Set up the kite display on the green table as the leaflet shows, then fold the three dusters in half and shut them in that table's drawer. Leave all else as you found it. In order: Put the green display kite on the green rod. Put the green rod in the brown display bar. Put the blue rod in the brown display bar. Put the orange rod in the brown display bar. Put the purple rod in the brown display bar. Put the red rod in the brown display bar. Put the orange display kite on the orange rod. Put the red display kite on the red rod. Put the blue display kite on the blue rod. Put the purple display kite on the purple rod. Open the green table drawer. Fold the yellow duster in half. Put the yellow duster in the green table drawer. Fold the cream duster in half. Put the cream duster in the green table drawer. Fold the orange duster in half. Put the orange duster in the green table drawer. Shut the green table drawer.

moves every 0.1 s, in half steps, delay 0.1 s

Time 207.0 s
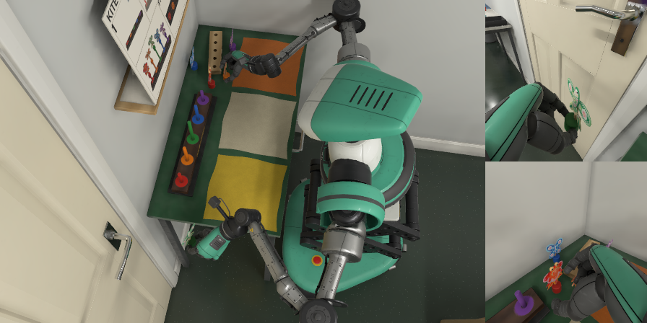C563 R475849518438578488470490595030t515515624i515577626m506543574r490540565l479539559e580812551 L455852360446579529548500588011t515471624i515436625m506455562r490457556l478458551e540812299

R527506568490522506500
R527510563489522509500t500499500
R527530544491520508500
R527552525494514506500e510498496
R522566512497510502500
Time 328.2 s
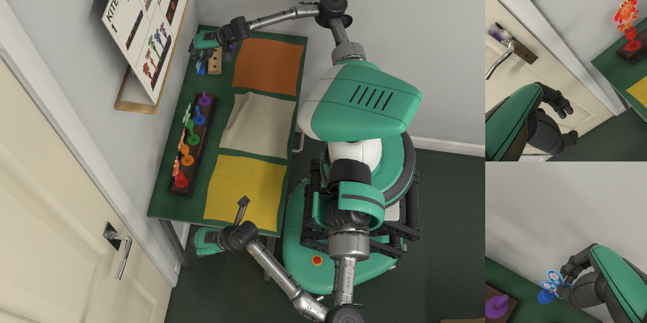C563 R454834519478597504404477518004t515538624i523557625m506556625r490542558l478541553e565805549 L469840355500600501598500481027t515474624i524433626m507433625r490459566l479461560e554811295

R505474436498502489500
R503474437499500491500
R498480436499500494500
R494488433
R489496432499500498500
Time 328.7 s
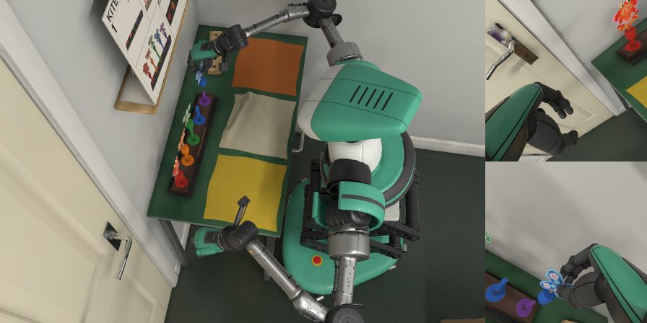C563 R455828503485599503403485519004t515538624i523557625m506556625r490542558l478541553e554801546 L469839355500600501598500481027t515474624i524433626m507433625r490459566l479461560e554811295

R485500434e456484478
R486502447
R491500463
R497500480
hold
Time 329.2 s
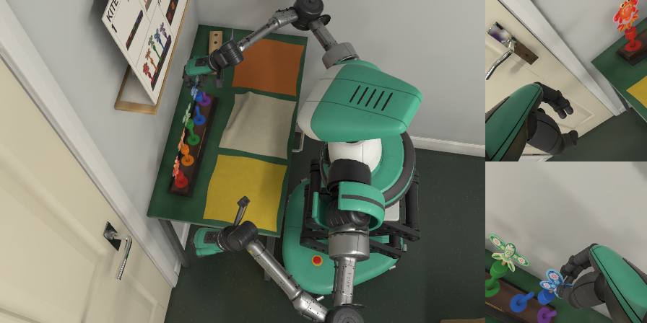C563 R452827488486599502403486519004t515538624i523557625m506556625r490542558l478541553e543798540 L469840355500600501598500482027t515474624i524433626m507433625r490459566l479461560e554811295

hold
R500500500
hold
R499502498
R499504498
R501506497499498503500
R500508496t499506498i500496498r500501499
